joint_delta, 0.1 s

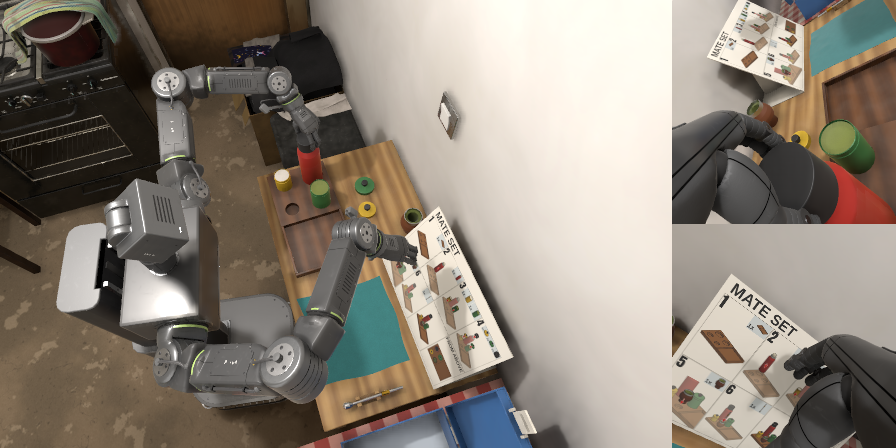R joints 124 18 -110 92 -94 69 -105, 568 -13 315, 0 0 -100, 100 0 0, 81, tips 13 -10 103, 18 89 104, 3 90 105, -11 90 102, -24 88 86. L joints 33 106 -36 104 133 -61 -57, 398 434 231, 0 0 -100, -62 79 0, 50, tips 15 -8 105, 20 -70 105, 6 -70 105, -9 -36 47, -18 -36 43. Torso joints 679. Base. Camera 417 -397 1300, 3 44 -90, 99 -14 -4

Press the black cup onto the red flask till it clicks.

R499498500497500500499500 L499497481502498516489485t505445474i497533491m499528489r500501500l500500500
